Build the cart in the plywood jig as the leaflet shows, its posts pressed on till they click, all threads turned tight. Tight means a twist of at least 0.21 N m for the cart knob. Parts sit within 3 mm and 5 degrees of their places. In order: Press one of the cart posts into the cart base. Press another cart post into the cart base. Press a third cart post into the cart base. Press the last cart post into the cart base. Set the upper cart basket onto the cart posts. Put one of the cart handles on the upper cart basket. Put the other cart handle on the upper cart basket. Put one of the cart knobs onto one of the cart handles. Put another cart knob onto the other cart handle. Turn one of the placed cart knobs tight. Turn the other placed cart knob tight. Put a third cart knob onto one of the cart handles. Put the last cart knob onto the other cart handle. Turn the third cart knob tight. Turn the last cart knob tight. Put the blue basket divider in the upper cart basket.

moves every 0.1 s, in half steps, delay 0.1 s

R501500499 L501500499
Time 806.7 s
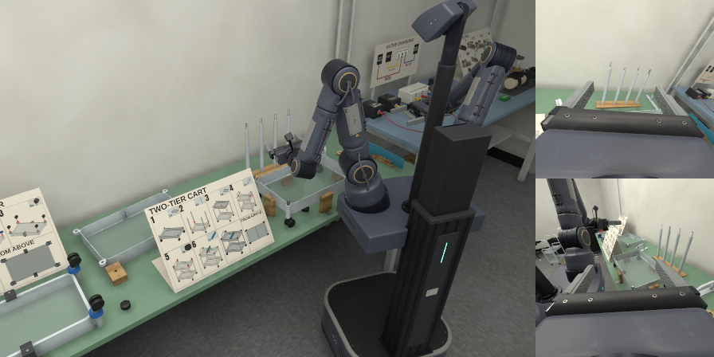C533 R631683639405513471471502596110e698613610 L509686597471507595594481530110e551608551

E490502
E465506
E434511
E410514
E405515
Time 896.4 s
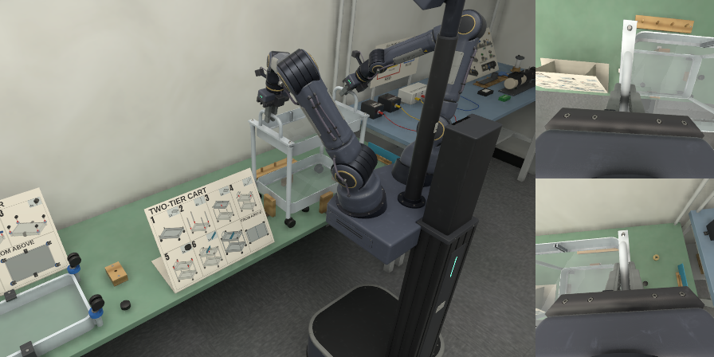C533 R575665659460574553580500560014e658583594 L498666599486598516580501560013e516591514

hold
R503504500
hold
R501498498 L501498498
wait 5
R503500500500500500532 L501498498500500500532
hold
hold
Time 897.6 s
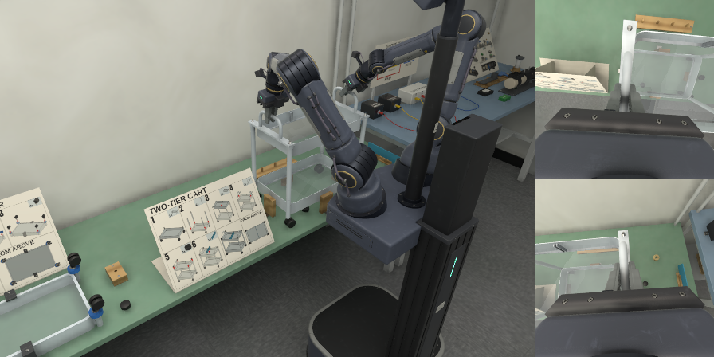C533 R575665659460574553580500560014e658583594 L498667599486598516580501560013e516591514

hold
hold
hold
hold
hold
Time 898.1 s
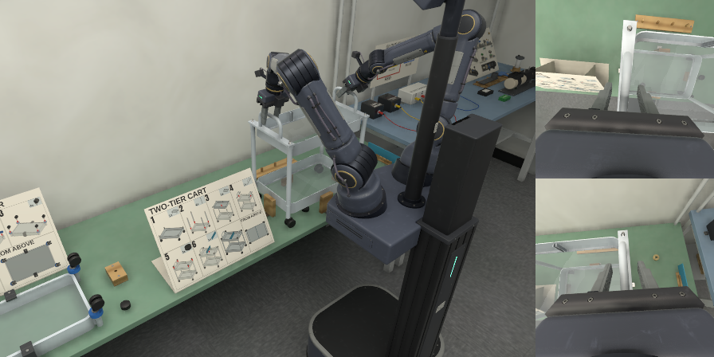C533 R575665659460574553580500560046e658583594 L498667599486598516580501560045e516591514

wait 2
R504492495 L504492495
R505482494 L505484494
R508468489 L508470489
R508456486 L512456487
R506454489498502499500 L521450486500498503500
R502460497497504498500 L532454484500494503495
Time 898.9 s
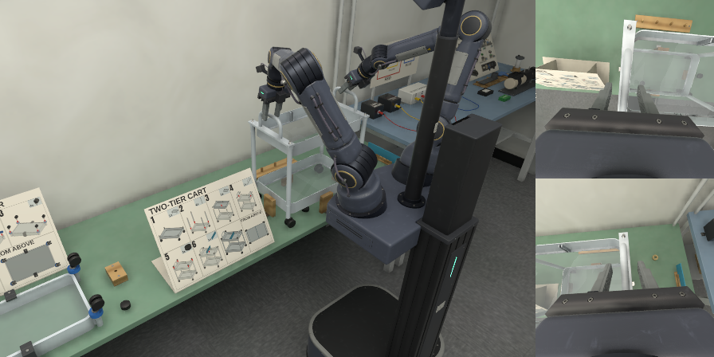C533 R576658657460574553580500560046e664583591 L500659596486598516580501560045e520589510

R497472508495504496500 L552468484502486504500
R491480516495506496500 L570482487505478506500
R491488518495508496500 L584496488508472509500
R492494517 L594506488510468510500
R497496510498502499500 L600510487510466510500
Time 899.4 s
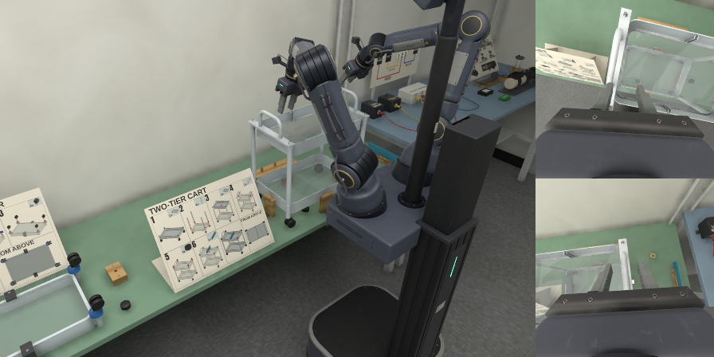C533 R574652660465578552583500555046e660583593 L517654593477596517567503574040e528585506

L592512484510466510500
L575518473510468510500
L549524461508472509500
L520528450508476506500
L495530446505482504500
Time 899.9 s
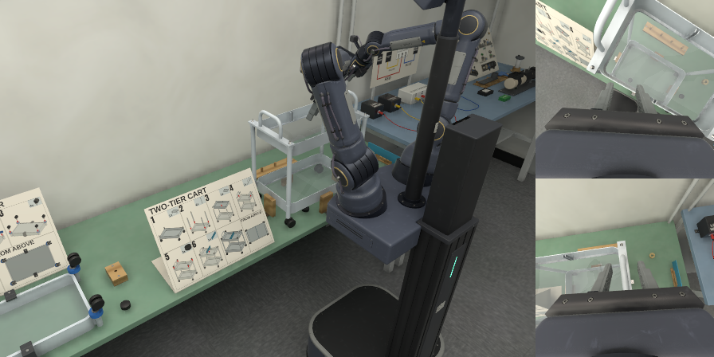C533 R574652661466578552583500555046e659583593 L537659586463591517543501590040e532584505

L488524456503488502500
L489516472502492501500
hold
L499500494
hold
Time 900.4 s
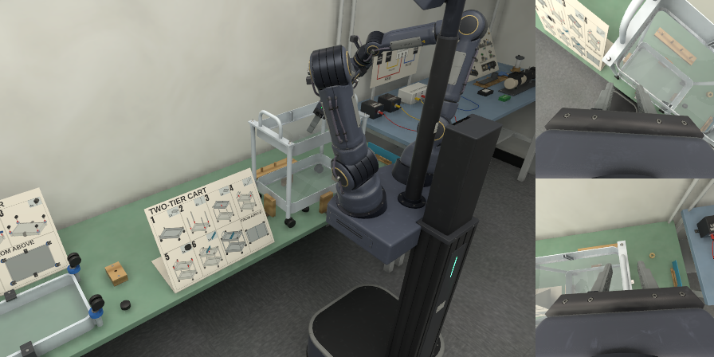C533 R574652661466578552583500555046e659583593 L534664578460590516535499594040e535583499

hold
L501500498 B499499500
B493495500
B481487500
B468478500
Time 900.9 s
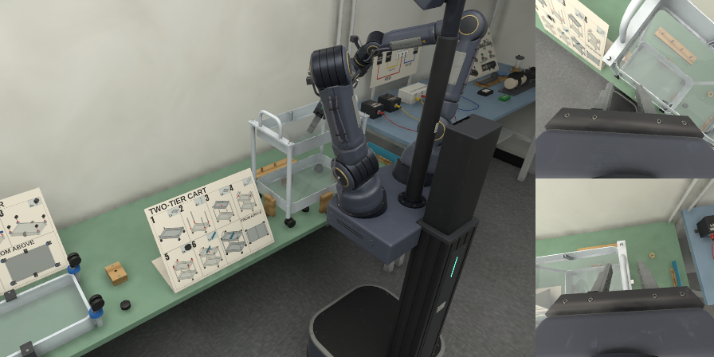C533 R576652660466579552583500555046e664583592 L536664578460591515535500594040e539583498

B460472500
B459471500
B463474500
R493502502 B471480500
B484489500
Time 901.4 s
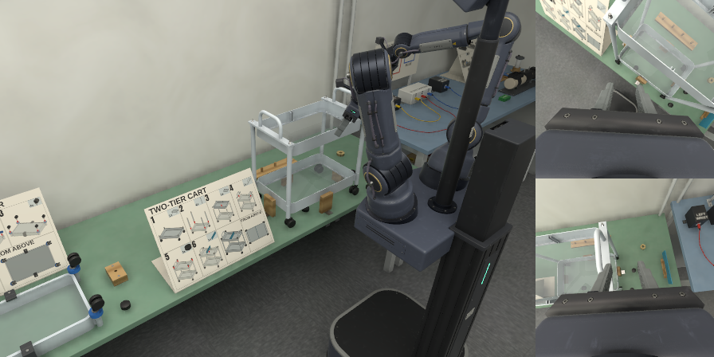C533 R601652652465578552583500555046e687583584 L561664569460590516536500593040e562583490

hold
hold
hold
hold
hold
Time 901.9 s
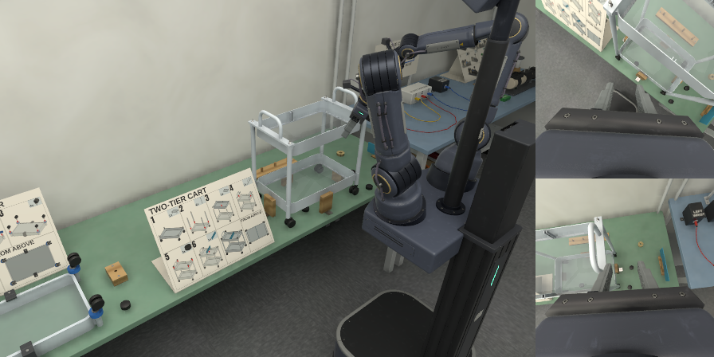C533 R603652651466578552583500555046e688583584 L563664569460590516535500594040e563583490

hold
hold
R502510497498498499500 L498508503502502501500
R505524496498496496500 L496520509503504502500
R507548498495494494500 L489542522504506505500
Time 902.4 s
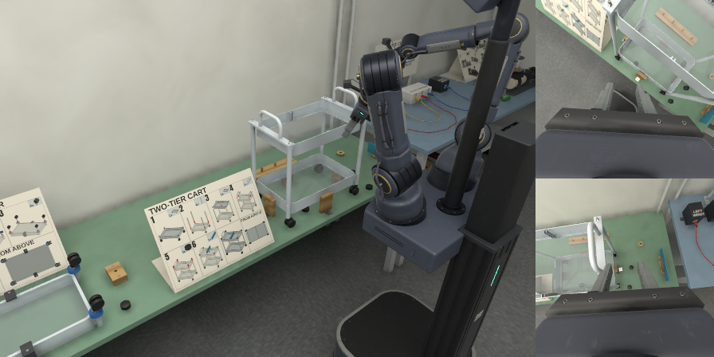C533 R603652651466579551583500556046e688583584 L563665569460590516536499593040e563583490

R510570497492490491500 L483558532507510508500
R514588495490486487500 L477574540508514509500
R516598495488484486500 L476584545510516510500
R516602495488484486500 L477588548512516511500
R516602495490486487500 L477586548512516511500
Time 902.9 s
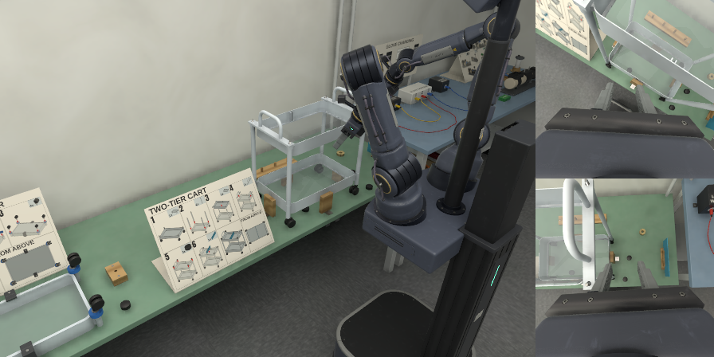C533 R606675651469587540576497565046e678583591 L557684580455585527547497588040e552588512

R518602493490486487500 L478588546512516511500
R518602493491486488500 L479588542512516511500e456558602
R516602495491488488500 L481590528510514510500e454568595
R513600492490488487500 L482590514508512509500
R511598488490486487500 L482592497507510508500
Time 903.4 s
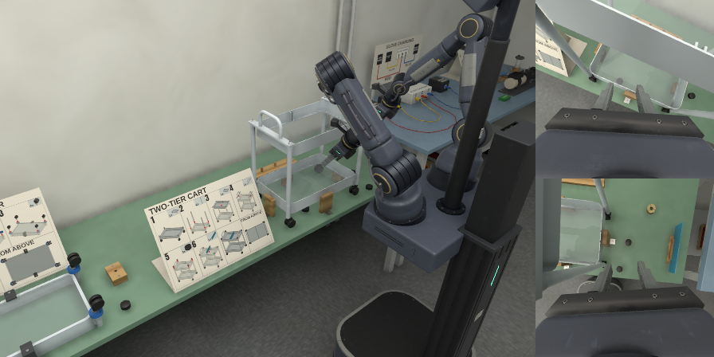C533 R610704650476593528566495575046e664590606 L551709590452578540559494581040e540604539

R508600486490486487500 L485594484508508506500
R503600482488484486500 L484594478508510506500
R501602478486484485500e434564558 L480594477508512509500
R500598480488484486500e436566549 L475586484512514514500e436640519
R500602480489484484500e440576550 L472586487517518518500e421664489
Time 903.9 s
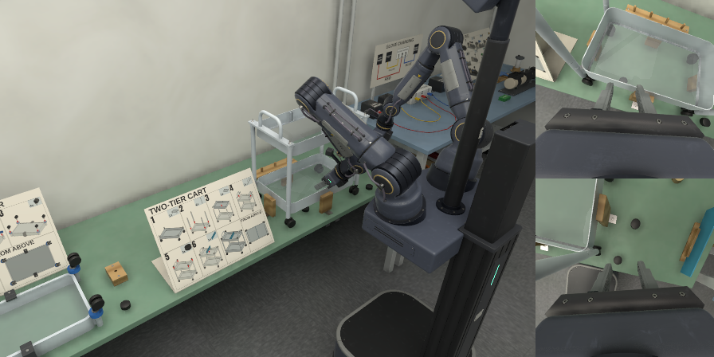C533 R612729646485598515556496583046e651602619 L546732587451573549566494575040e531626552

R499598482490486487500e448580546 L474580495520520520500e436656469
R500600480490486487500e450588543 L479576504520520523500e464638478
R502590481490486487500e459582534 L488572516520522523500
R501574486492488491500e470570527 L496566525519522522500e502604501
R500552490495494494500e481552518 L501560526518520519500e502594487
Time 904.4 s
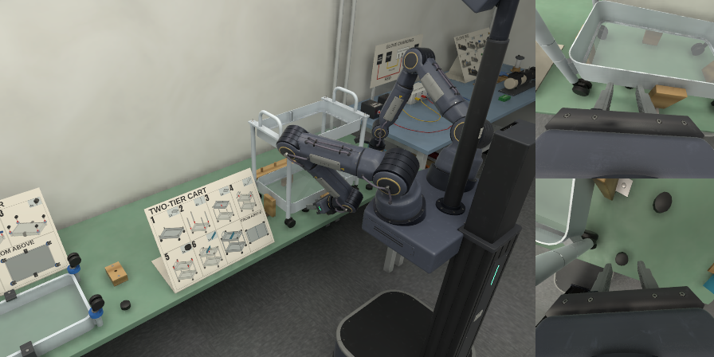C533 R611758641497600502542499591046e635627632 L540756588451551570581496559040e518670549

R500532493498496496500e489534512 L502552521515518516500e509578492
R501512496e495514504 L501534516510512513500
R501502498500500500500e499506502 L501520508507506508500
Re502502501 L502508504
hold
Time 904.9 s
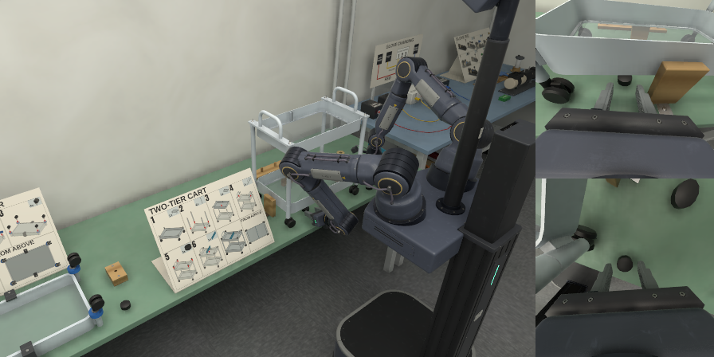C533 R611765640500600500539500592046e633631633 L540767593454538581587500549040e520683548

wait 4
R501500498
hold
hold
hold
L500500500
R501502498 L499500502
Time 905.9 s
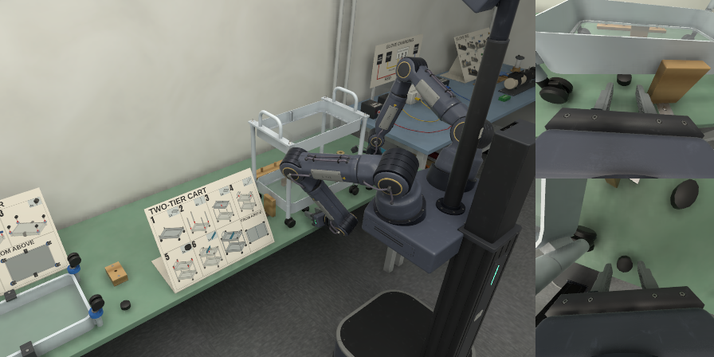C533 R611765640500600500540500592046e633631633 L540767593454538581587500549040e520683549

R501506498 L498500503
R503508500 L495500506
R503508500 L494500508
R501510498 L496498509
R501510498 L496498509
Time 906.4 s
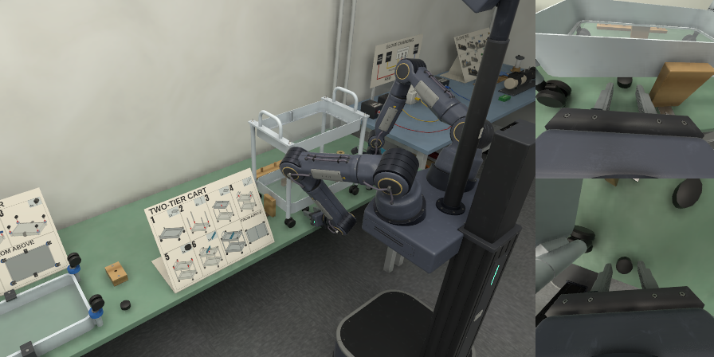C533 R611767640500600500540500592046e633633634 L539767595454538581587500549040e520682549

R501510498 L494500508
R501510498 L494500508
R501510498 L494500508500502500500
R501508498500498500500 L495500506
R501506498 L497500508
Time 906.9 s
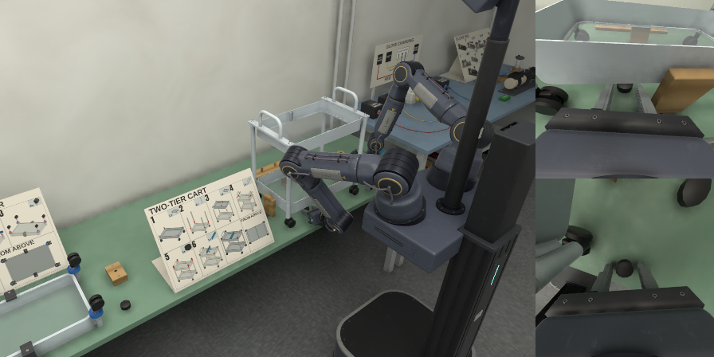C533 R611770640500600500539500592046e631636634 L537768598455538581587500549040e520681549

R501504498 L496500509
L496500509
L496498509
L496500509
L495500506
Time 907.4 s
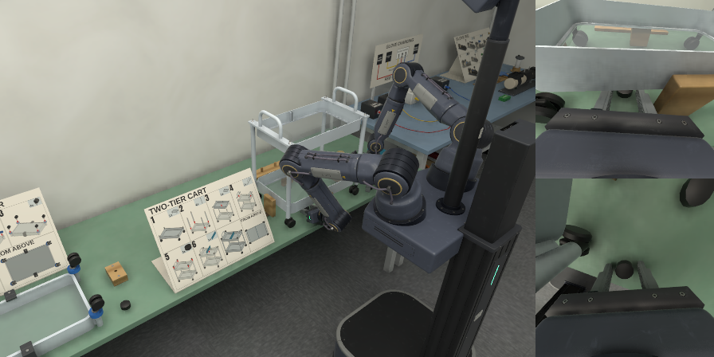C533 R611771640500600500539500592046e631637635 L536768600455538581587500549040e520680549

L495500506
L495498506
L498498506
L499500504
hold
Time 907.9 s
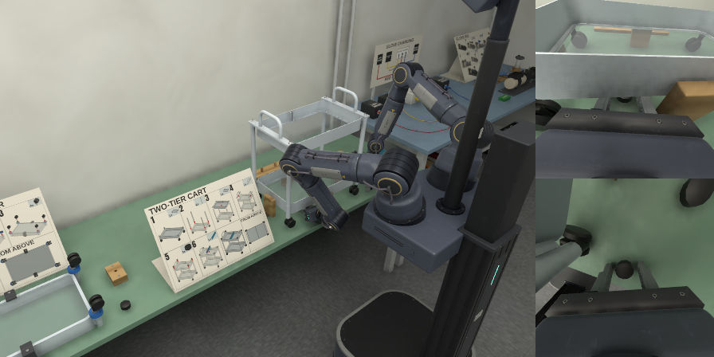C533 R611771640500600500539500592046e631637634 L534768602455538581587500549040e520680550

hold
hold
R501498498500500500460 L501498498500500500460
R501498498500500500460
R501498498500500500460
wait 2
R501500498500500500468
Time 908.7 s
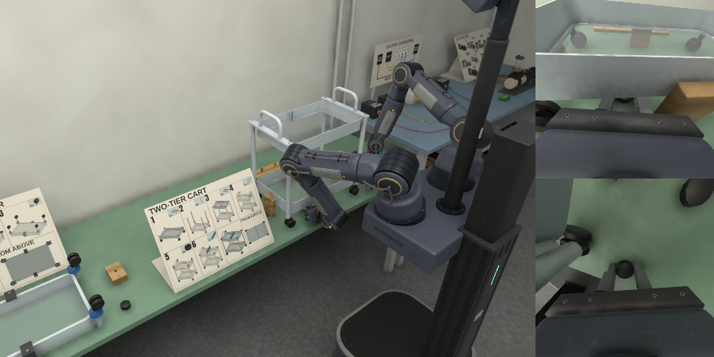C533 R611771640500600500539500592031e631636635 L534768602455538581587500549030e520680550

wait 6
R501494498 L502498494e504498505
R501486498 L504496491
R502470501 L512492481
R505456504500498500500 L517492470
R511440508500492500500 L523492460
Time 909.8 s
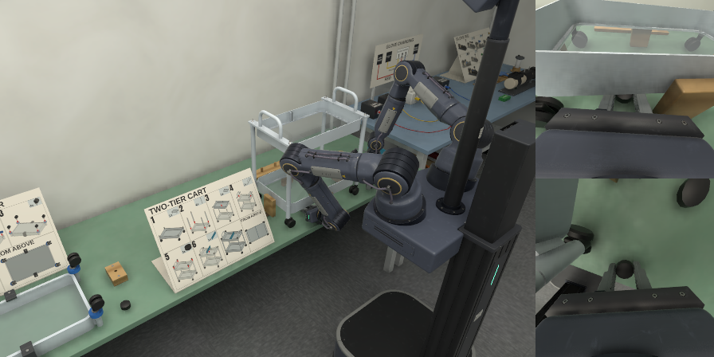C533 R611768640500600500539500592031e633634634 L536768600455538581587500549030e520679550

R518428516500488500500e554446498 L528492453502500501500
R526416525500482500500e571442495 L527490448
R531412528498478499500e584444495 L520488450500504500500e488512476
R533408530498476499500e587446490 L505476454500512500500e473488460
R533406530500478500500e585448483 L488464456502520501500
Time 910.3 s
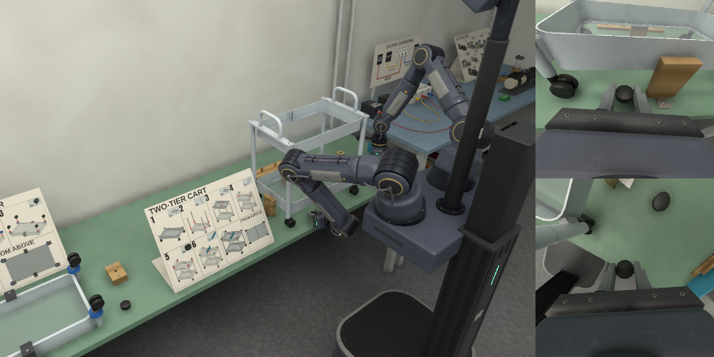C533 R618745646500600500524500597031e654615632 L542765587457538582589500547030e517682543

R531406528500478500500e577452477 L470452460500528500500
R528406529500480500500e567456470 L459442464500534500500
R524410525500482500500e556462469 L464434468500538500500
R520422520500484500500e543470472 L479432472500538500500
R515448514498490499500e526480482 L505430476500538500500
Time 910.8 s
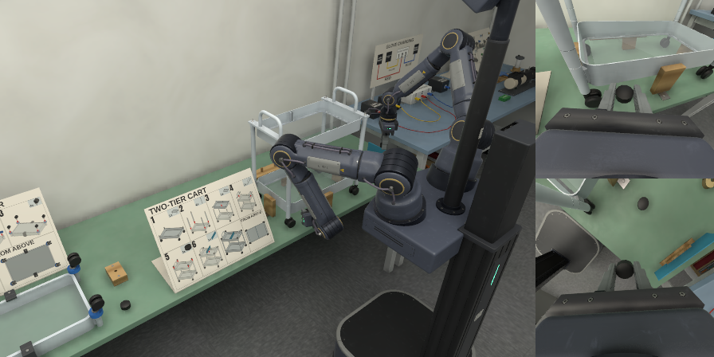C533 R625720654500600500505500600031e672603624 L534750577483538591598500519030e512656537

R510470507498494499500 L524430481500538500500
R503486502 L536434485500534500500
L540442490503528500500
L532458494503520500500
L519474494500514500500
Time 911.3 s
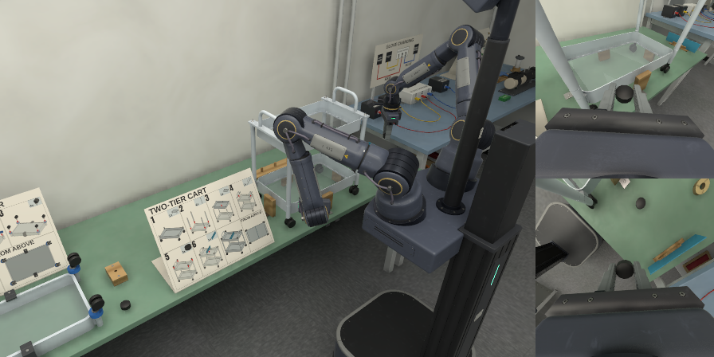C533 R627714655501600499500501600031e673602623 L540734573509538592600500490030e515639536

L510488497
hold
hold
L501498498
B499500500
B490500500
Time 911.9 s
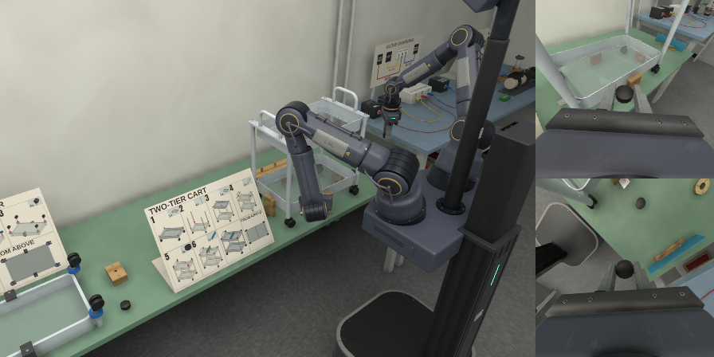C533 R627714655501600500500500600031e673602623 L543731572515538591599500484030e516635536

B476499500
R506494495502500501500 B467499499
R506494495 B468499499
B479500500
hold
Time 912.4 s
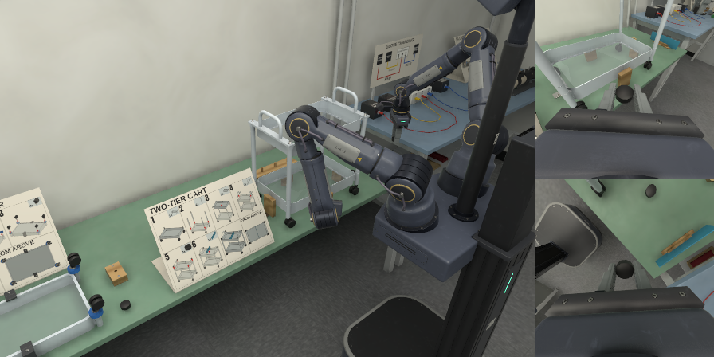C533 R636714644500600500501500600031e682602611 L552730561515537592599500484030e525635525

hold
hold
hold
hold
hold
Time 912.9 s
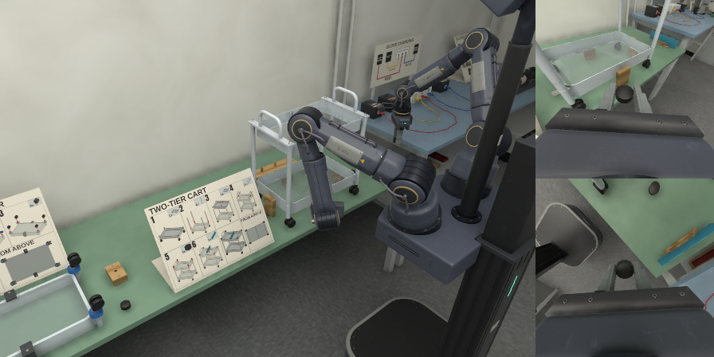C533 R635714644500600500501500600031e682602611 L551731561515538591599500484030e525635525

hold
R495490496500498500500 L499494502500496500500
R489480494500492500500 L498488503500492500500
R478464493500486500500 L492480507500484500500
R466448489500480500500 L486472512500474500500
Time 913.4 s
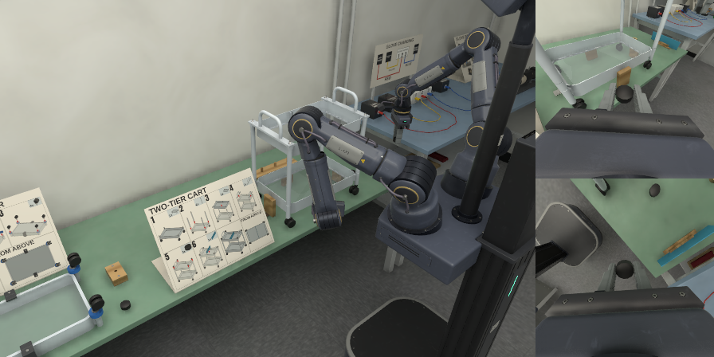C533 R634711644501600500497500600031e682601610 L551729562511538592599500489030e525633524

R455436487500476500500 L484464515500468500500
R448430486500472500500 L481460516502466501500
R442430484500470500500 L480458517502464501500
R440430483500470500500 L480458517500462500500
R442432484500472500500 L481458516500464500500e514468488
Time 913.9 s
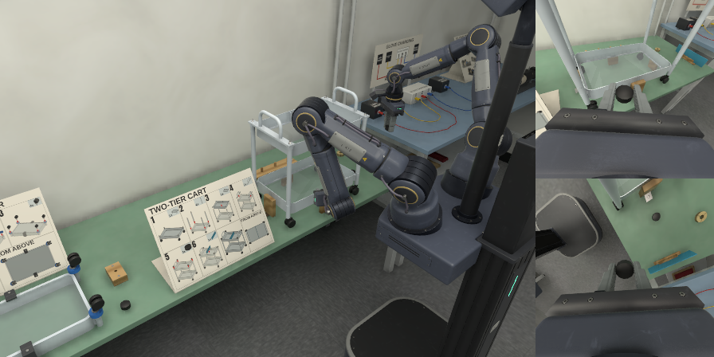C533 R620694640501600500472500596031e679598607 L545719567482538591598500520030e529624523

R442432484499472502500 L482458514500464500500e508472479
R442432484499472502500 L480460513500464500500e510474487
R444432485500472500500 L480458513502464501500e520472503
R448436486500476500500 L480458513502462501500e528466516
R456446489500480500500 L480458510500462500500
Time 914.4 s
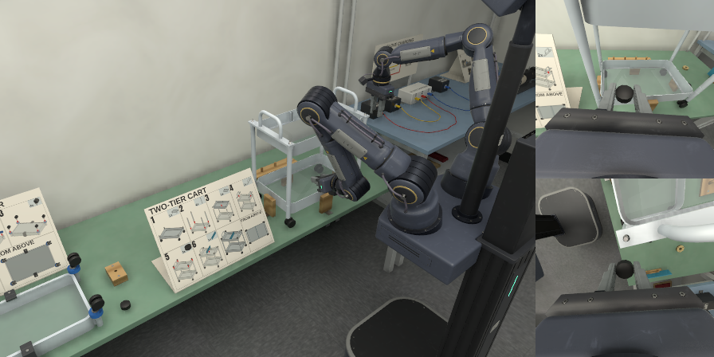C533 R604675637500600500448500585031e673598606 L540708571452537580586500551030e534616521

R469462492500486500500 L481456506499462502500
R482478494500492500500 L480458503499462502500
R494488495 L478456499500462500500
L478454496500462500500
L479456494500464500500
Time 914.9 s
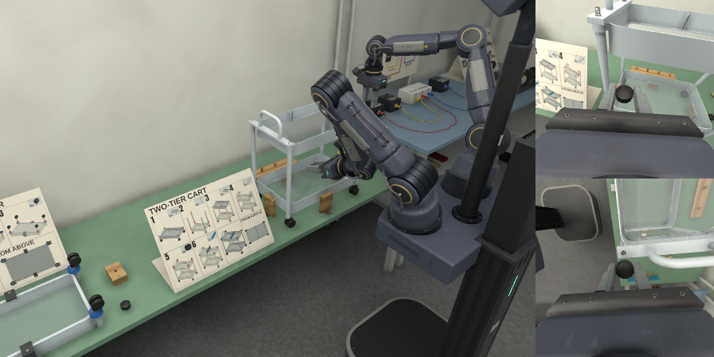C533 R597668635500600500440501580031e669598606 L534697572428537558563500578030e544605522

L479458494500464500500
L480458493500462500500
L480454493500462500500
L482456491500464500500
R501498498 L482456491500462500500
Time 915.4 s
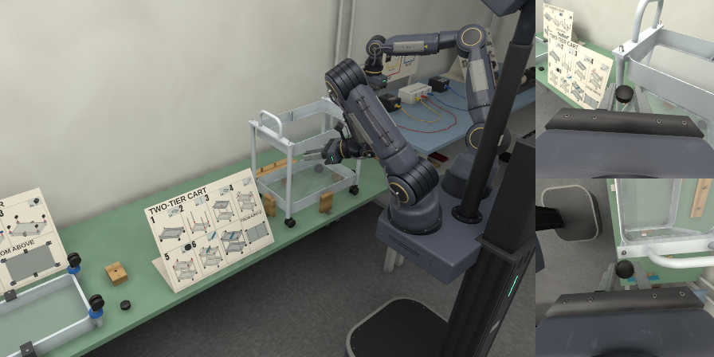C533 R597668635500600500440501580031e669598606 L529685571413538531533500594030e551598520

L483456492500462500500
L483458492499462502500e521488508
L483464492499464502500e519494514
L483470492502464501500
L483476492502464501500
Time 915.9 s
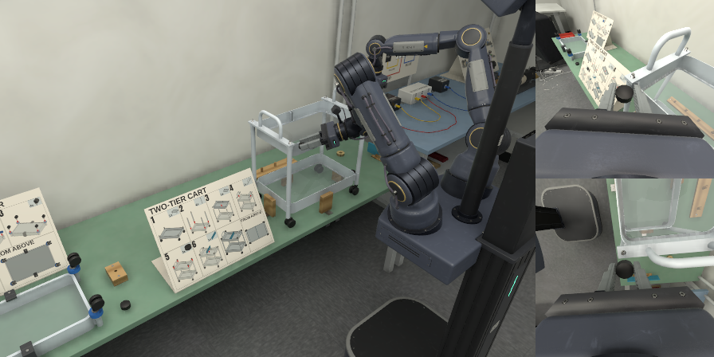C533 R597668635500600500440501580031e669598606 L524674570407538498498500600030e555596522

L483482492500464500500
L484486491500464500500
L484486491500464500500
L486486492499464502500
L486486492499462502500e503516532
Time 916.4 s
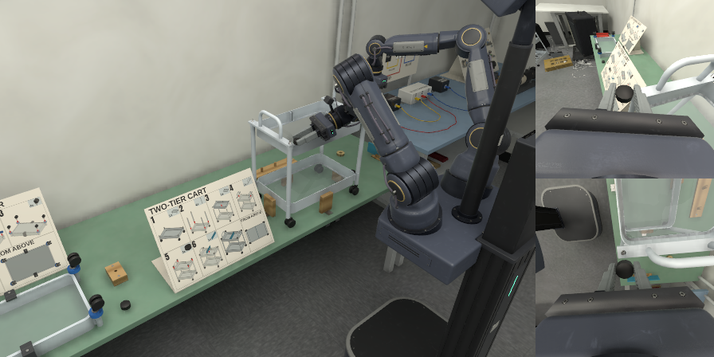C533 R597668635500600500440500580031e669598606 L519670568412538471468500595030e555598527

L485486494500464500500e512512531
L486486495502464501500e515510534
L488488499502464501500e516516539
L486488505500464500500e515520544
L487490510500468500500e515526546
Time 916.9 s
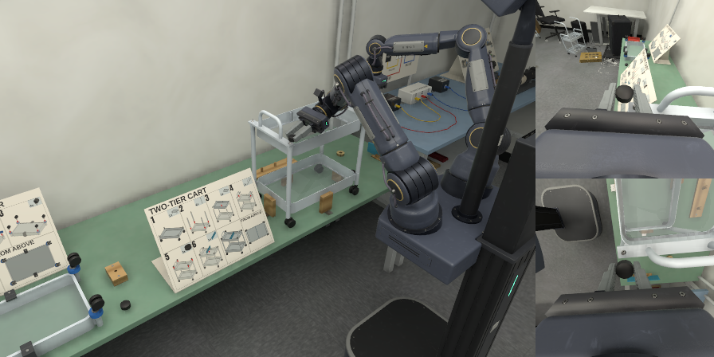C533 R597668635500600500440500580031e669598606 L515667567430538440435500576030e559603538

L490492513499474502500e515526544
L494494511499482502500e514522535
L495496506502488501500e510514523
hold
L501498498
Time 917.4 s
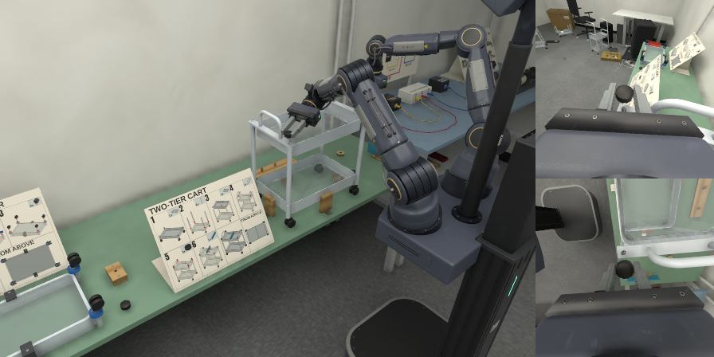C533 R597668635500600500440501580031e669598606 L513666571442537427422500562030e561607545

L501498498500500500500
hold
hold
hold
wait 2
R500502497502498501500 L501502498e507502508
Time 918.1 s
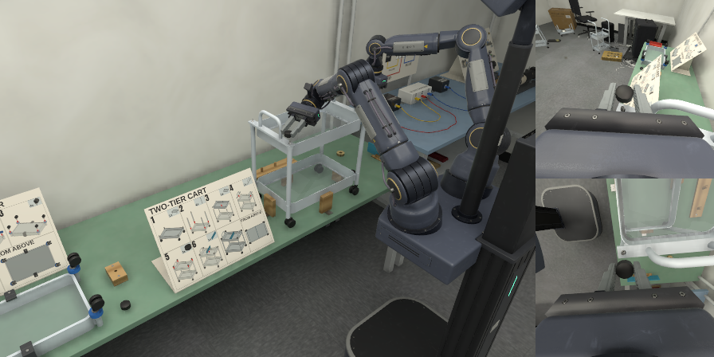C533 R597668635500600500440501580031e669598606 L513665571443537427421500562030e562607545

R498504496 L503504500e512502511
R498504493 L504506501e512504511
R496506492 L503508502e510506513
R495506494 L502508501e510506513
R495506494 L504508501e512504511
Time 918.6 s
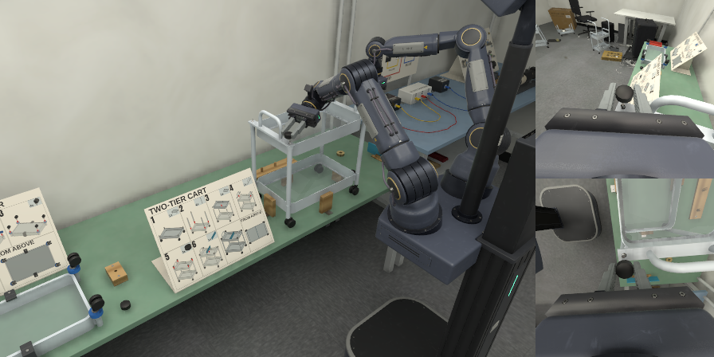C533 R596670634500600500440500580031e669598607 L513668571443537427421500562030e565608548

R496506492 L504508501e512504511
R498506493 L503508500e512506511
R496504495 L504508501501498498500e510506513
R495506494 L504508501e510506513
R496506492 L503508500e510506510
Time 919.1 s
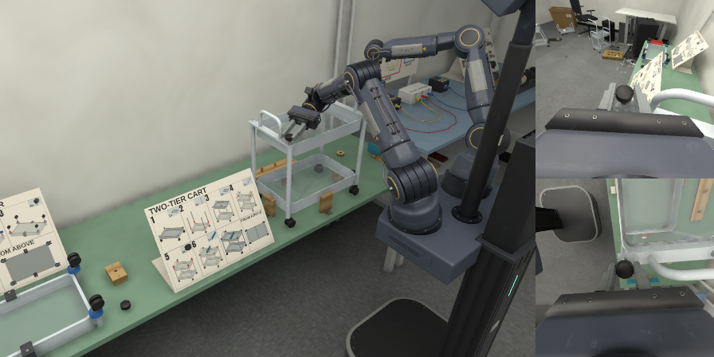C533 R595672633500600500440500580031e668598607 L514670572443538427421500561030e568608550

R498506493 L500508497e507506508
R498506496 L501508498
R500508497 L501512498
R501496498 L500500497
hold
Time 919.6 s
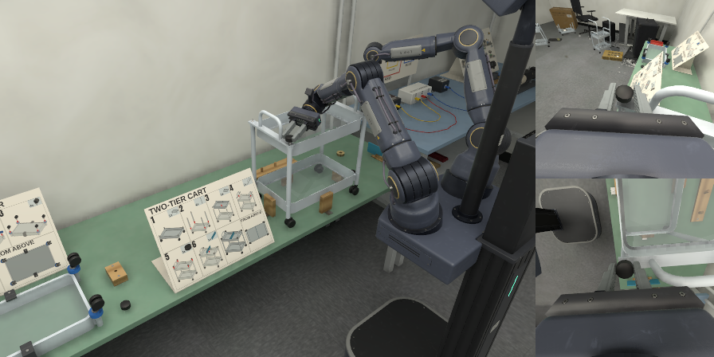C533 R594673632500600500440500580031e667599607 L514671572443537427421500561030e569609551

R500494497 L500496497
hold
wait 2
L502496497
L501494496
L499488494
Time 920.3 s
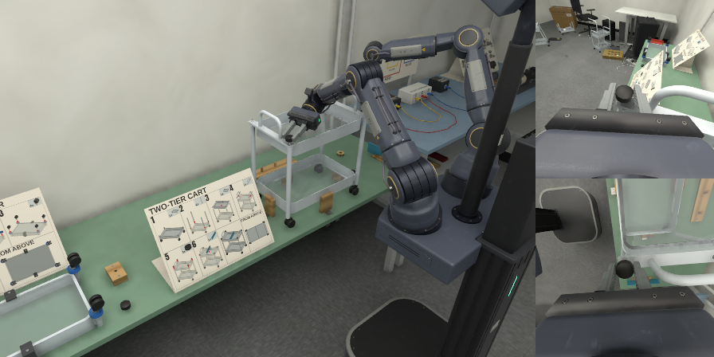C533 R594673632500600500440500580031e667599607 L514671572443538427421500561030e569608551

L499484494
L498482493
L498480493
L498484493
L499490494
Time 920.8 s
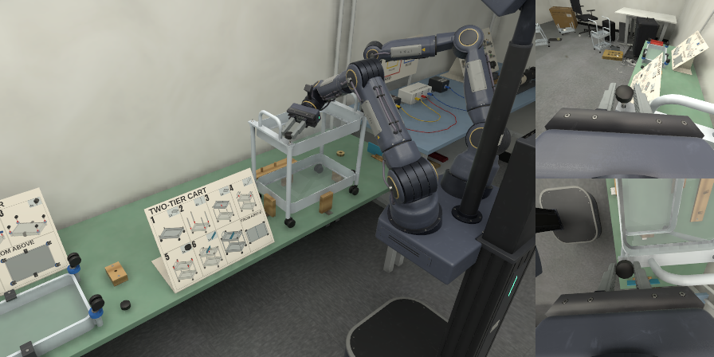C533 R594673632500600500440500580031e667599607 L513666571443538427421500561030e569606549

hold
hold
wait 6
L501502498
L503504500
L504508501
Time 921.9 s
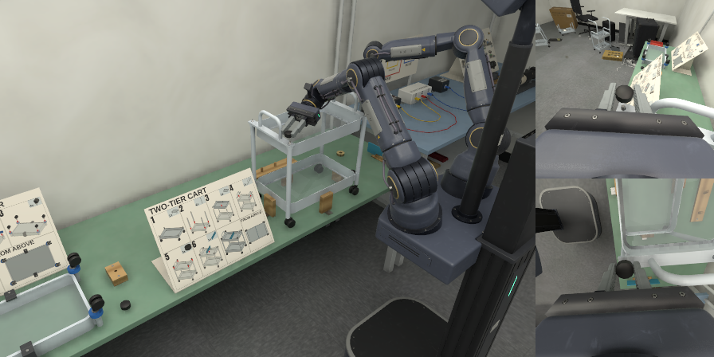C533 R594673632500600500440500580031e667599607 L513666571443538427421500561030e569606549

L504508501500502500500
L502510501
L502508501
L503510502
L504510501
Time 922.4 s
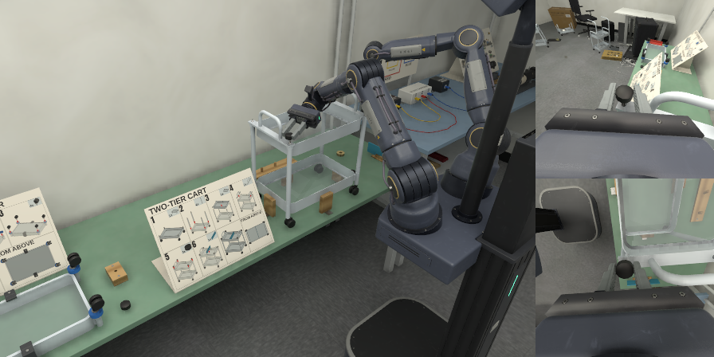C533 R594673632500600500440500580031e667599607 L514668572443538427421500562030e569607550

L503510500499500502500
L501508498
L500508497
L500508497
L502508497
